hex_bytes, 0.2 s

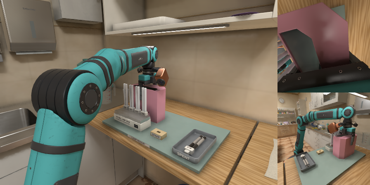R 48 266 853, -1 100 0, 69 1 73, 100. Camera 401, -1 28 96, 100 2 0

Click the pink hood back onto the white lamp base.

80B7F37D98008008002ED
